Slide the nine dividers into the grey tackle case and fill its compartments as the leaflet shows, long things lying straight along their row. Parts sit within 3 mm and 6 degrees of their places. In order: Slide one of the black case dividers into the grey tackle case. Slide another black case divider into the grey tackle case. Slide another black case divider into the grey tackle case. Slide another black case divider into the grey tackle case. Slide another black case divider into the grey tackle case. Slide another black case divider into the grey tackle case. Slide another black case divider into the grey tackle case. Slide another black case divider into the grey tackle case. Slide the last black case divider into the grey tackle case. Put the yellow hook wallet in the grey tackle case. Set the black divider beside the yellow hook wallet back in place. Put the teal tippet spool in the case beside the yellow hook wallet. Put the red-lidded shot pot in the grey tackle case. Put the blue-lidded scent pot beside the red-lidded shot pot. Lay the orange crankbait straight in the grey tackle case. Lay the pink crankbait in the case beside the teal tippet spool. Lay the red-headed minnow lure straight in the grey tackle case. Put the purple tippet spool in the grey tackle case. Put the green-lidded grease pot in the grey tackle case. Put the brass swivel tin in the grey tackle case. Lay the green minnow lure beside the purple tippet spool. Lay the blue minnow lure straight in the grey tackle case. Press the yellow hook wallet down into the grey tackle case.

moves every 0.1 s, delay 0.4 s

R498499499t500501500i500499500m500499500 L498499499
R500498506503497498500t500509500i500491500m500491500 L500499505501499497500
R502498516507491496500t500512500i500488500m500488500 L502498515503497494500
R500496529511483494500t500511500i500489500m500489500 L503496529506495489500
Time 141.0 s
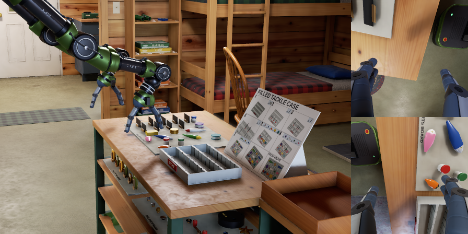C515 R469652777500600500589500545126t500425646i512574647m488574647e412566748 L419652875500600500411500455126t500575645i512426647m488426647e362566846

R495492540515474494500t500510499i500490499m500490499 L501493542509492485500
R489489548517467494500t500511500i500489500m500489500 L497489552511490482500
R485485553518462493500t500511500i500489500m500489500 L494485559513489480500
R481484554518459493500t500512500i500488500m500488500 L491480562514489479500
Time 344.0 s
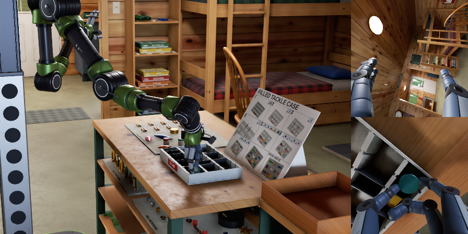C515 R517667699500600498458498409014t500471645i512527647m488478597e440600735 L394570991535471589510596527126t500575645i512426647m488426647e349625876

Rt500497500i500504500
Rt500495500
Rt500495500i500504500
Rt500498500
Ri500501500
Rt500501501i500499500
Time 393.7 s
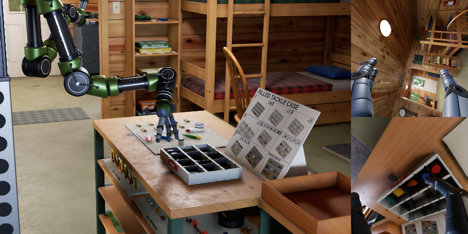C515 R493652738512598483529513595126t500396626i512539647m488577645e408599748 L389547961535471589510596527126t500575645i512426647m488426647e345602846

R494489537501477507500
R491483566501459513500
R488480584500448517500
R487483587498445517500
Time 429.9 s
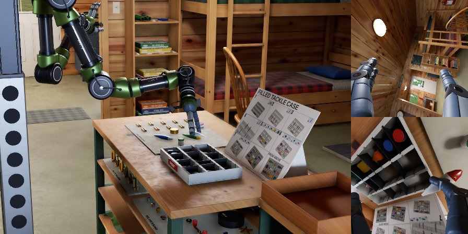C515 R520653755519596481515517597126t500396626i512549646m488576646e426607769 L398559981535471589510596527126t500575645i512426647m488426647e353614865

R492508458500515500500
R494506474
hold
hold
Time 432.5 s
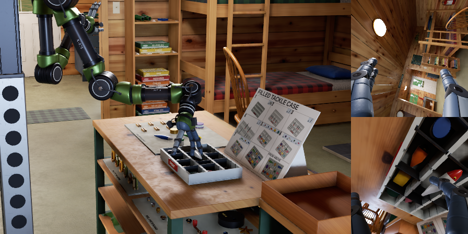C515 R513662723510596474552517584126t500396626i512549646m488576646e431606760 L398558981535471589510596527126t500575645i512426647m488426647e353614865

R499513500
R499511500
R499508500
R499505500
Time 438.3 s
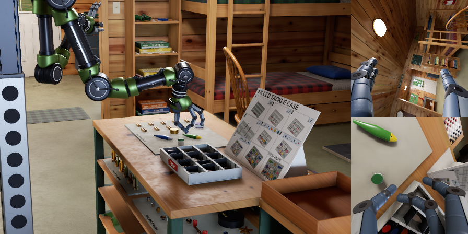C515 R520653787544590502586459470027t500464645i512535647m488482628e426607768 L398558981535471589510596527126t500575645i512426647m488426647e353614865

R506504578504541506500m500499495
R506507585503547496500m500499495
R506508587502549492500m500499495
R506509586501548491500m500499495
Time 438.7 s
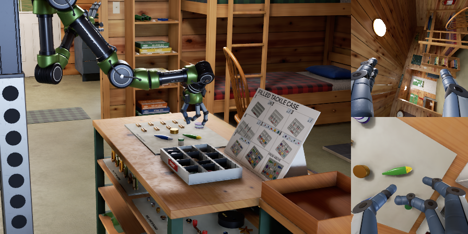C515 R523655810507600507577499437026t500464645i512535647m488480622e448595776 L398559981535471589510596527126t500575645i512426647m488426647e353614865

R506510579501545491500m500499495
R506510566501537492500m500500495
R504509549501528494500m500500495
R503505528m500500495
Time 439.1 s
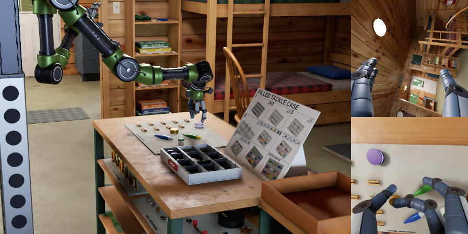C515 R525657836506600506540503409025t500464645i512535647m488478616e448592785 L398558981535471589510596527126t500575645i512426647m488426647e353614865

R501502513501508497500m500500495
R500500502m500500495
Rm500500495
Rm500500495
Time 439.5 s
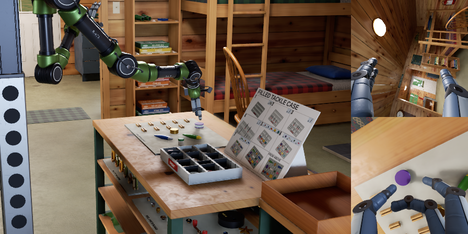C515 R527660857514599501501501400025t500464645i512535647m488477610e445590796 L398559981535471589510596527126t500575645i512426647m488426647e353614865

Rm500501495
Rm500501496
hold
R500499498
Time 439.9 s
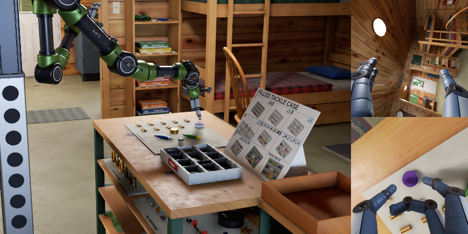C515 R527661862517598500491502400025t500464645i512535647m488477603e445590797 L398559981535471589510596527126t500575645i512426647m488426647e353614865

hold
hold
hold
hold
hold
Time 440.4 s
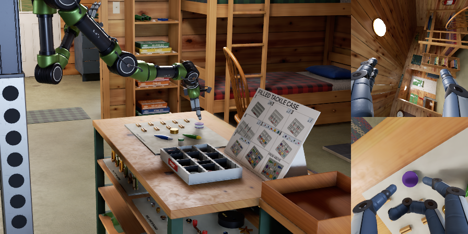C515 R527661862518598500491502400025t500464645i512535647m488478598e445590797 L398559981535471589510596527126t500575645i512426647m488426647e353614865

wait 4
R499506498
R500512498
R500518498499500500500
R500519499
R499518499
R499514499
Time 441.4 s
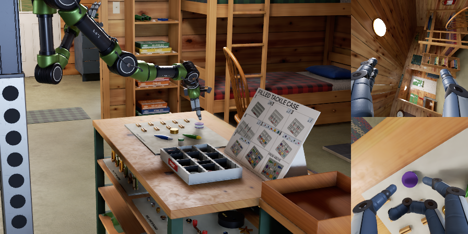C515 R528662861518598500491502400025t500464645i512535647m488478598e445590797 L398559981535471589510596527126t500575645i512426647m488426647e353614865

R499509498
R499505499
hold
hold
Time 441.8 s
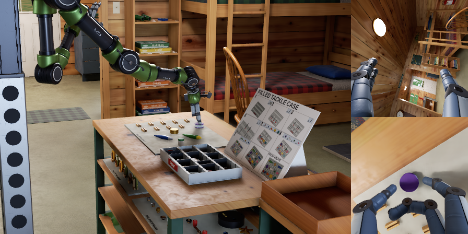C515 R528667861517598499491501400025t500464645i512535647m488478598e447588799 L398559981535471589510596527126t500575645i512426647m488426647e353614865

hold
hold
hold
hold
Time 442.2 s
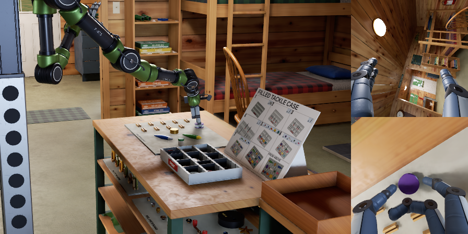C515 R528670861518598499491501400025t500464645i512535647m488478598e448586799 L398559981535471589510596527126t500575645i512426647m488426647e353614865

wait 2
Rt500505500i500496500
hold
R499498499t500505500i500496500
Rt500504500i500496500
Ri500496500
Ri500496500
Ri500496500
Ri500496500
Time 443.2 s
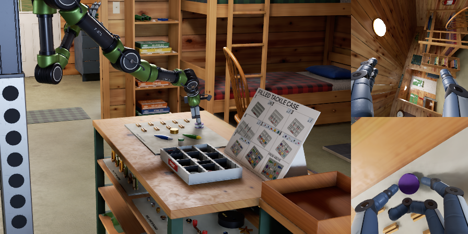C515 R528670861518598499491501400019t500469645i512532647m488478598e448586799 L398559981535471589510596527126t500575645i512426647m488426647e353614865

Ri500495499
Ri500495499
Rt500502500i500495499
Rt500503500i500495499
Rt500504500i500495499
hold
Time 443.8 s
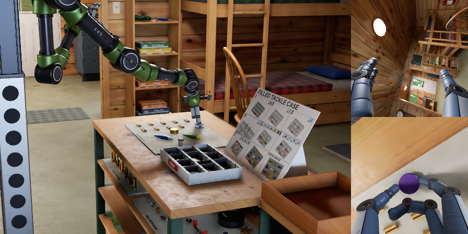C515 R528670861518598499491501400015t500470646i512528647m488478598e448586799 L398559981535471589510596527126t500575645i512426647m488426647e353614865

R499498498
R499495498
R499491498
R499486499
R499481499
R498477499
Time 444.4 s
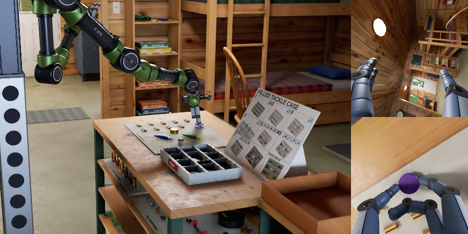C515 R528670861518598499491501400015t500471646i512527647m488478598e448586799 L398559981535471589510596527126t500575645i512426647m488426647e353614865

R498476492500501500500
R497478481500502500500
R494482463500503500500
R492486446500505500500
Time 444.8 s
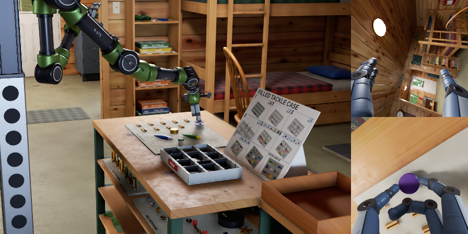C515 R528667861518598499491501400015t500471646i512527647m488478598e447588798 L398559981535471589510596527126t500575645i512426647m488426647e353614865

R490488431500506500500
R488489422500508500500
R487490417500508501500
R487492415500508501500
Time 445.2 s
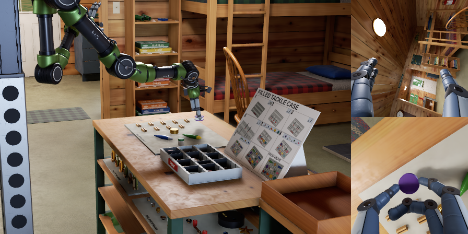C515 R527660858518598499490501401015t500471646i512527647m488478598e442593794 L398559981535471589510596527126t500575645i512426647m488426647e353614865

R487494415500508500500
R487497415499508500500
R487499416499508500500
R488501416499508500500
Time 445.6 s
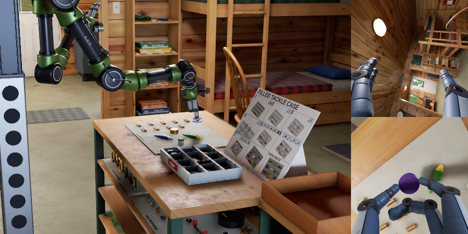C515 R524656834518598498482502402015t500471646i512527647m488478598e432603781 L398558981535471589510596527126t500575645i512426647m488426647e353614865

R488503416500508500500
R487505416500508500500
R487507417499508501500
R487508419499508500500
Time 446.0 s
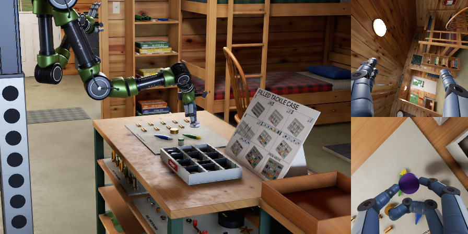C515 R520655807517598497473502404015t500471646i512527647m488478598e422609770 L398559981535471589510596527126t500575645i512426647m488426647e353614865

R489509428499507500500
R491511441499506500500
R493509459
R496506477
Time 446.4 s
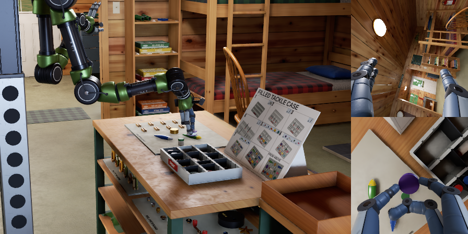C515 R516656780517598496465502406015t500471646i512527647m488478598e414611764 L398558981535471589510596527126t500575645i512426647m488426647e353614865

hold
hold
hold
hold
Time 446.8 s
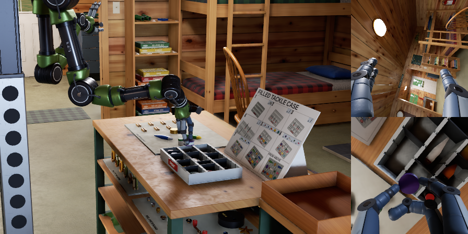C515 R513659761517598494459502409015t500471646i512527647m488478598e411612760 L398558981535471589510596527126t500575645i512426647m488426647e353614865

hold
hold
hold
hold
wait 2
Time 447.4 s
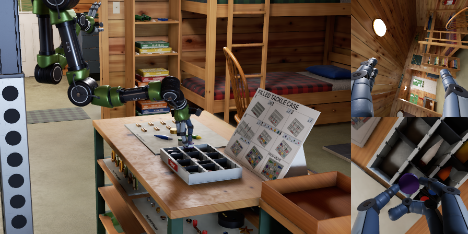C515 R512660757516598494458501409015t500471646i512527647m488478598e411612760 L398558981535471589510596527126t500575645i512426647m488426647e353614865

R499500500
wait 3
R499502500501501500500
R499506500
R499511500
R499515500
R499515500
R499513500
hold
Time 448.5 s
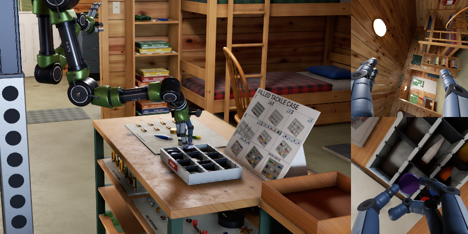C515 R512661757516598494457502410015t500471646i512527647m488478598e411612760 L398558981535471589510596527126t500575645i512426647m488426647e353614865

hold
hold
hold
Rt500495500i500504500
